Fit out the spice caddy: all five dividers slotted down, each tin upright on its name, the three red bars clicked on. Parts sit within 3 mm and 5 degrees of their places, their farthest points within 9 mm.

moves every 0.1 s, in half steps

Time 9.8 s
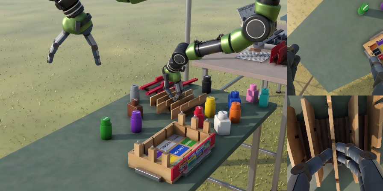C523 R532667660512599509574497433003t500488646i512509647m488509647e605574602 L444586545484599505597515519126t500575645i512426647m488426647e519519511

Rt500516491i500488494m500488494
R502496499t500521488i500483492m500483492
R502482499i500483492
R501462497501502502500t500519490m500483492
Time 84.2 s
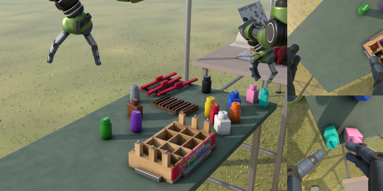C523 R633647665513598515429498570039t500471645i512527647m488527647e620575584 L444586545484599505597515519126t500575645i512426647m488426647e518519511

hold
hold
R503498498
hold
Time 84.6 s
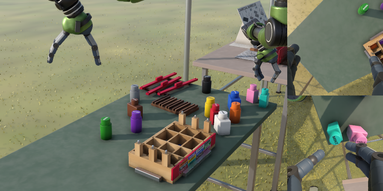C523 R636647665513598513428500569039t500471645i512527647m488527647e620575585 L444586545484599505597515519126t500575645i512426647m488426647e518518511

R502502499
R502520499
R503542501
R503560501
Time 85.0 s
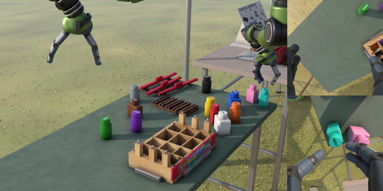C523 R636651665513598513428500569039t500471645i512527647m488527647e620575586 L444586545484599505597515519126t500575645i512426647m488426647e518518511

R502568499
R502558499
R501542497
R502522499
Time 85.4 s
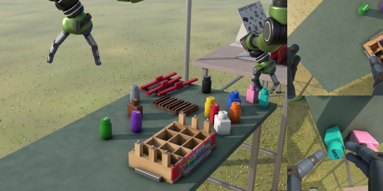C523 R636661665513598513428500569039t500471645i512527647m488527647e619575589 L444586545484599505597515519126t500575645i512426647m488426647e518518511

hold
hold
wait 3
Rt500504500i500495500m500495500
hold
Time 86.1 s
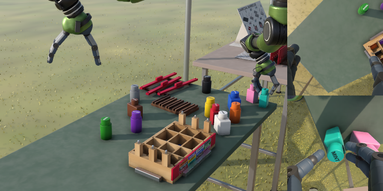C523 R636662665513598513428500569037t500472645i512527647m488526647e619575590 L444586545484599505597515519126t500575645i512426647m488426647e518518511

Rt500504500i500495500m500495500
Rt500504500i500495500m500495500
Rt500504500i500495500m500495500
Rt500504500i500495500m500495500
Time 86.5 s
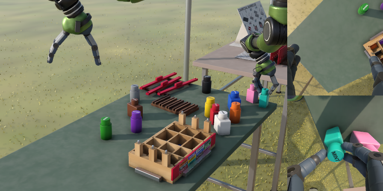C523 R636662665513598513428500569026t500477645i512520647m488520647e619575590 L444586545484599505597515519126t500575645i512426647m488426647e518518511

Rt500504500i500495500m500495500
Rt500499500i500499500m500499500
Rt500508498i500494498m500494498
Rt500516493i500488495m500488495
Rt500522490i500484493m500484493
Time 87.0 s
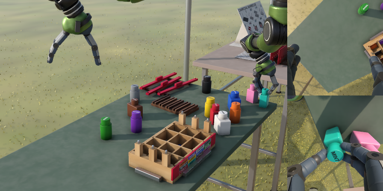C523 R636662665513598513428500569022t500478645i512518647m488518647e619575590 L444586545484599505597515519126t500575645i512426647m488426647e518518511

hold
R501490497t500519493i500483494m500484494
R501474497t500518493
R502446499i500482493
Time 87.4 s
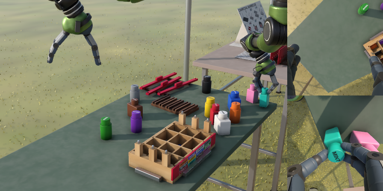C523 R636660665513598513428500569020t500481644i512518646m488517646e619575589 L444586545484599505597515519126t500575645i512426647m488426647e518518511

R502418499
R489402502504500500500
R469402507513500499500
R436418514524500497500
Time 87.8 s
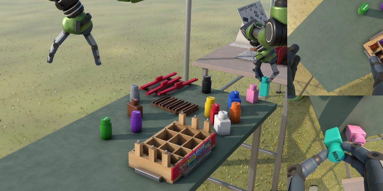C523 R634645666513598516428498569020t500481644i512518646m488517646e620575584 L444586545484599505597515519126t500575645i512426647m488426647e518518511

R401438516531502501500
R372460515534502506500
R356478508535502512500
R351490495531500517500
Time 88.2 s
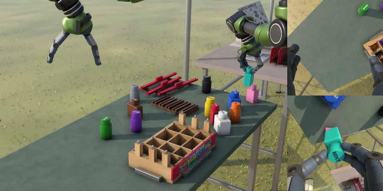C523 R614637669512593534429484568020t500481644i512518646m488517646e623574581 L444586545484599505597515519126t500575645i512426647m488426647e518518511

R349496484524500521500
R351498471515498526500
R353500459509498527500
R356500448505498527500
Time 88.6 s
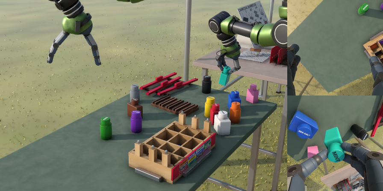C523 R588636665501589545432468565020t500481644i512518646m488517646e627574582 L444586545484599505597515519126t500575645i512426647m488426647e518519511

R361500438497498527500
R367500427491498524500
R373500417487498521500
R378500407485498518500
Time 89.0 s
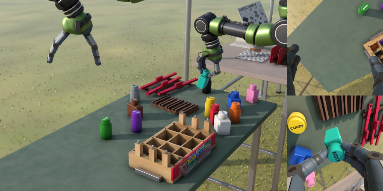C523 R564636654489590543436460566020t500481644i512518646m488517646e626575587 L444586545484599505597515519126t500575645i512426647m488426647e518519511

R385498398483498519500
R393498389482498517500
R401500382481498516500
R410500374479498512500
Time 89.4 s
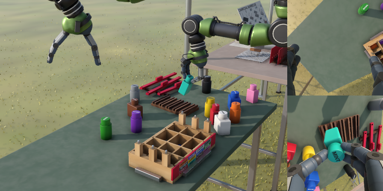C523 R544636635480592534439461569020t500481644i512518646m488517646e623575591 L444586545484599505597515519126t500575645i512426647m488426647e518519511

R419500369479498508500
R427498364477498504500
R436500359478498499500
R445498354478498494500
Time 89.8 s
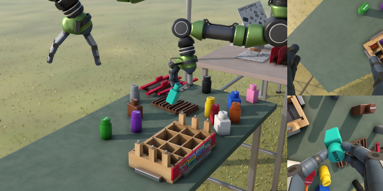C523 R533636615477594525440466572020t500481644i512518646m488517646e618575593 L444586545484599505597515519126t500575645i512426647m488426647e518519511

R456500350480498489500
R467498348481500483500
R477498346484500481500
R488498345488500479500m500483493
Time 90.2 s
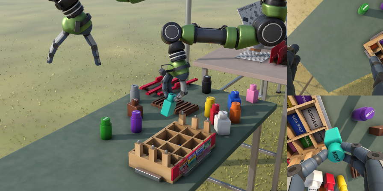C523 R525636586486598513437480575020t500481644i512518646m488517646e609575592 L444586545484599505597515519126t500575645i512426647m488426647e518519511

R499500343491502477500
R507502343495502475500
R517504344499502475500
R526512355500502477500
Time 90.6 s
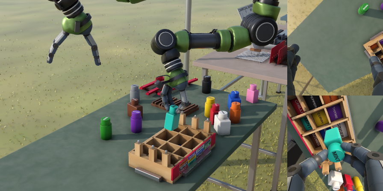C523 R525637559500599511435491576020t500481644i512518646m488517646e598573587 L444586545484599505597515519126t500575645i512426647m488426647e518519511

R533522370504502479500
R530534401504502484500
R522542438503502489500
R513538471501500495500
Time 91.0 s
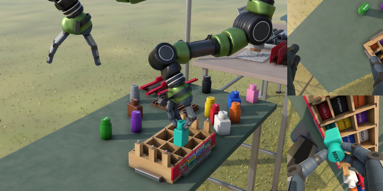C523 R530641541510599514435496576020t500481644i512518646m488517646e592570580 L444586544484599505597515519126t500575645i512426647m488426647e518519511

hold
hold
hold
hold
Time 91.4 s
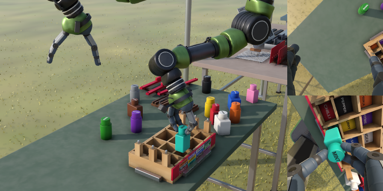C523 R531645539511598514435496576020t500481644i512518646m488517646e591570580 L444586545484599505597515519126t500575645i512426647m488426647e518519511

hold
R500512500
R501526502
R501542502
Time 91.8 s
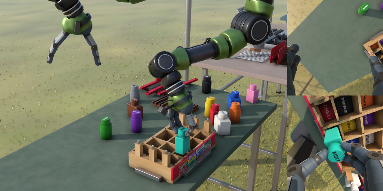C523 R531648539511598514435496576020t500481644i512518646m488517646e590570579 L444586545484599505597515519126t500575645i512426647m488426647e518519511

R503552501t500517494
R503554501
R503548501
R503534501
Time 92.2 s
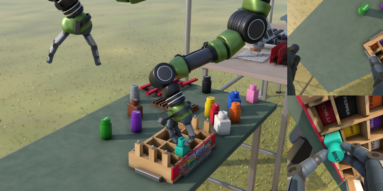C523 R531657539511598514435496576020t500480644i512518646m488517646e587568578 L444586545484599505597515519126t500575645i512426647m488426647e518519511

R503522501
hold
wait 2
Rt500514495i500486495m500487495
Rt500505499i500495499m500496499
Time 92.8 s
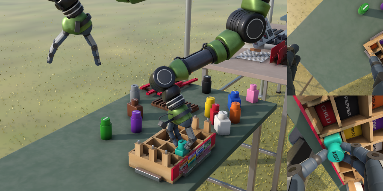C523 R531659539511598514435496576022t500480645i512519647m488518646e586568577 L444586545484599505597515519126t500575645i512426647m488426647e518519511

Rt500499500i500501500m500501500
R502496499t500498500i500502500m500502500
R502482499t500497500i500503500m500503500
R502464503498498501500t500496500i500504500m500504500
R503444524496494505500t500490500i500510500m500511500
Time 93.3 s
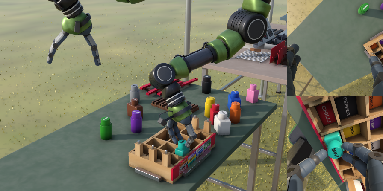C523 R531656539511598514435497576028t500476645i512522647m488521647e587568578 L444586545484599505597515519126t500575645i512426647m488426647e518519511

R507436552493490511500t500493501
R514442591492482518500t500495501m500507500
R521456622493476523500
R528472643495472524500t500499500
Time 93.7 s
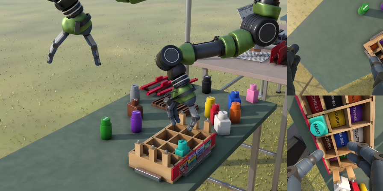C523 R532647552501600510429494570044t500469646i512530647m488530647e600573586 L444586544484599505597515519126t500575645i512426647m488426647e518519511

R535484651499468526500
R542494651504466526500
R549498647509464527500
R557500645514464524500
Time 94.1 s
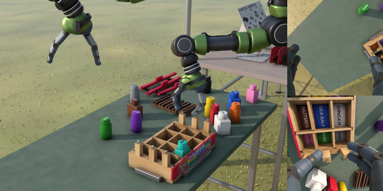C523 R538645578483598508418482555045t500469646i512531647m488530647e618575593 L444586545484599505597515519126t500575645i512426647m488426647e518519511

R562500642518464519500
R569500638520462511500
R574500635523462503500
R580500632524462493500
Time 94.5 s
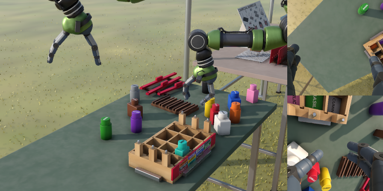C523 R548645602472595512411470533045t500468646i512531647m488530647e633574591 L444586545484599505597515519126t500575645i512426647m488426647e518519511

R585500629522462487500
R592500625518462480500
R599500621515462475500
R603500616508464470500
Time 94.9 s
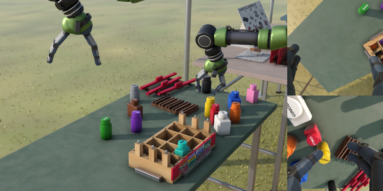C523 R565645627479596516403478506045t500468646i512531647m488530647e638573585 L444586545484599505597515519126t500575645i512426647m488426647e518518511

R608500613502466468500
R612500608493466469500
R616500603488468472500
R616502592486472476500
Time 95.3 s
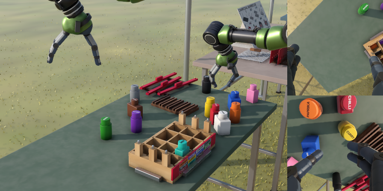C523 R584645646492599509401494487045t500468646i512531647m488530647e634573580 L444586545484599505597515519126t500575645i512426647m488426647e518519511

R609504580484476481500
R589510561487482486500
R566514542489486490500
R538512522
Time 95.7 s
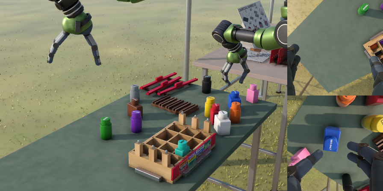C523 R598647655499600500403499477045t500468646i512531647m488530647e628574579 L444586545484599505597515519126t500575645i512426647m488426647e518519511

R518506510
hold
hold
hold
R504518500
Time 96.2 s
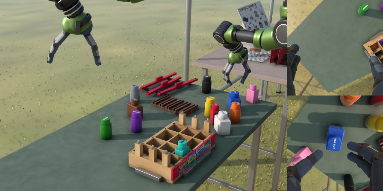C523 R600647656500600500403500476045t500468646i512531647m488530647e627574580 L444586545484599505597515519126t500575645i512426647m488426647e518519511

R505540501
R505562501
R503570501
R502558499
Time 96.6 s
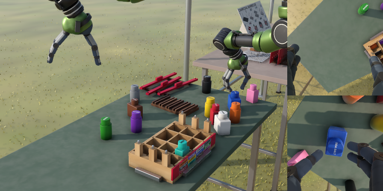C523 R600654657501600500403500476045t500468646i512531647m488530647e626574582 L444586545484599505597515519126t500575645i512426647m488426647e518519511

R502540499
R502522499
hold
hold
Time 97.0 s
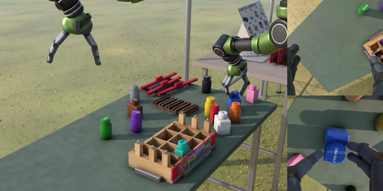C523 R600662657500600500403500476045t500468646i512531647m488530647e625575584 L444586545484599505597515519126t500575645i512426647m488426647e518519511

hold
Rt500504500i500495500m500496500
Rt500505500m500495500
Rt500505500i500494500m500495500
Rt500505500i500494500m500495500
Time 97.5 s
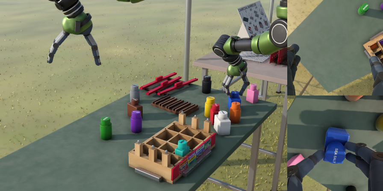C523 R600662657500600500403500476038t500472646i512527647m488527647e625575584 L444586545484599505597515519126t500575645i512426647m488426647e518519511

Rt500505500i500494500m500495500
Rt500505500i500494500m500495500
Rt500499500i500499500m500495500
Rt500504499i500496499m500497499
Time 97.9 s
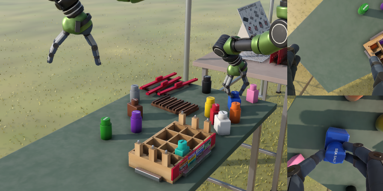C523 R600662657500600500403500476030t500475646i512522647m488522647e625575584 L444586545484599505597515519126t500575645i512426647m488426647e518519511

Rt500513495i500490496m500492497
Rt500521492i500485494m500487495
R502496499t500516494i500488496m500490496
R502480499t500515495
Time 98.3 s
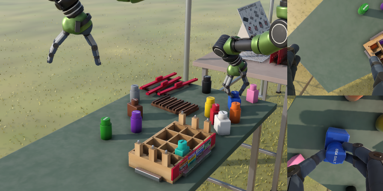C523 R600662657500600500403500476027t500477645i512521646m488521646e625575584 L444586545484599505597515519126t500575645i512426647m488426647e518519511

R501460497500496500500m500489496
R490432494500484500500i500487496
R475410489498470501500
R447398480498454501500t500517494i500485495m500486496
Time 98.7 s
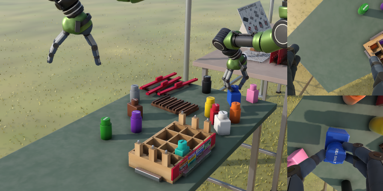C523 R598652656500600500405500469027t500477645i512521646m488521646e627574581 L444586545484599505597515519126t500575645i512426647m488426647e518519511

R420402470499442503500t500519493i500484494m500485495
R399416457501432502500t500520492i500483494m500484495
R387434446498428501500
R385450435498424501500
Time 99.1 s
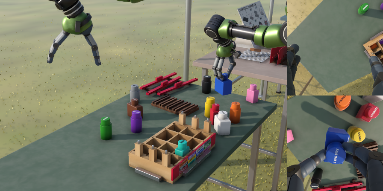C523 R585638651500600500420500440027t500478644i512521646m488521646e633573580 L444586545484599505597515519126t500575645i512426647m488426647e518518511

R389462429498422501500
R393472421499422503500
R399478415498422504500
R407482408497422502500
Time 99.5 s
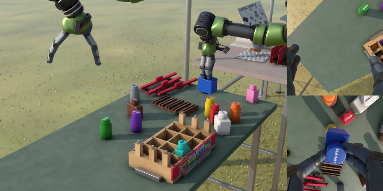C523 R563632637500600500460500408026t500478644i512521646m488521646e635574585 L444586545484599505597515519126t500575645i512426647m488426647e518519511

R412486405497420502500
R418490400497420502500
R422494395497420502500
R428494389498422501500
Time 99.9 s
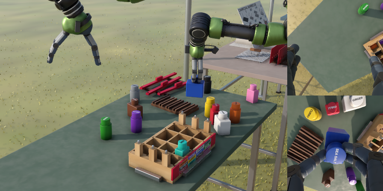C523 R549630620501600498507498400026t500478644i512521646m488521646e635574590 L444586545484599505597515519126t500575645i512426647m488426647e518519511

R433496382498422501500
R438498374498422501500
R444502368496422500500
R452506363496422500500
